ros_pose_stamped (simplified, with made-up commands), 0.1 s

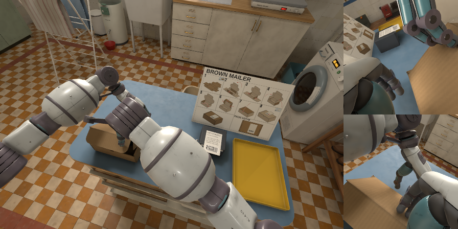R 702 130 171, -23 17 -96, 95 24 -18, 42, tips 21 27 153, 30 89 155, 6 89 155. L 849 165 66, -14 0 -99, -12 99 2, 60, tips 22 -18 153, 30 -98 155, 6 -98 154. Base. Camera 441 -116 730, 60 14 -79, 28 -96 5
right_pose: {position: {x: 0.7022, y: 0.1303, z: 0.1707}, orientation: {x: -0.618, y: -0.773, z: 0.003, w: 0.145}}
right_gripper: {position: 0.0419}
right_thumb: {thumb_x: 0.0215, thumb_y: 0.0268, thumb_z: 0.1531}
right_index: {index_x: 0.0296, index_y: 0.0890, index_z: 0.1546}
right_middle: {middle_x: 0.0058, middle_y: 0.0894, middle_z: 0.1545}
left_pose: {position: {x: 0.8490, y: 0.1646, z: 0.0658}, orientation: {x: 0.063, y: -0.995, z: -0.006, w: 0.072}}
left_gripper: {position: 0.0603}
left_thumb: {thumb_x: 0.0217, thumb_y: -0.0176, thumb_z: 0.1534}
left_index: {index_x: 0.0299, index_y: -0.0983, index_z: 0.1548}
left_middle: {middle_x: 0.0057, middle_y: -0.0983, middle_z: 0.1543}
base: {forward: 0.0000, left: 0.0000, turn_left: 0.000}

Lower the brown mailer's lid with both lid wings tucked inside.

right_pose: {position: {x: 0.7019, y: 0.1305, z: 0.1703}, orientation: {x: -0.618, y: -0.773, z: 0.003, w: 0.145}}
right_gripper: {position: 0.0418}
right_thumb: {thumb_x: 0.0214, thumb_y: 0.0272, thumb_z: 0.1531}
right_index: {index_x: 0.0298, index_y: 0.0894, index_z: 0.1547}
right_middle: {middle_x: 0.0058, middle_y: 0.0897, middle_z: 0.1545}
left_pose: {position: {x: 0.8488, y: 0.1648, z: 0.0614}, orientation: {x: 0.064, y: -0.996, z: -0.005, w: 0.069}}
left_gripper: {position: 0.0605}
left_thumb: {thumb_x: 0.0218, thumb_y: -0.0180, thumb_z: 0.1534}
left_index: {index_x: 0.0299, index_y: -0.0977, index_z: 0.1548}
left_middle: {middle_x: 0.0058, middle_y: -0.0978, middle_z: 0.1543}
